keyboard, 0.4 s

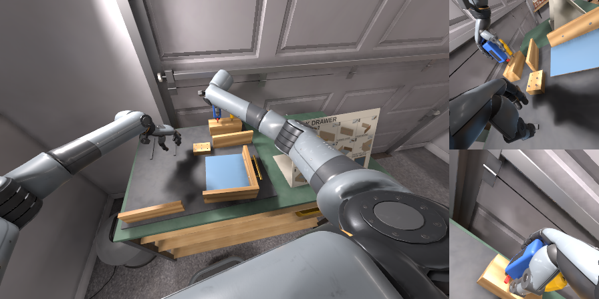R -44 454 691, 0 100 4, -16 -4 99, 66, tips 17 5 124, 27 88 125, 6 88 125, -16 88 121. L -255 531 494, 0 100 0, -74 0 -68, 40, tips 17 -18 123, 26 -75 125, 6 -75 125, -15 -75 121. Base. Camera 634, 0 75 66, 100 0 0

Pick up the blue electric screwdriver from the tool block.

R> f7 L> x1
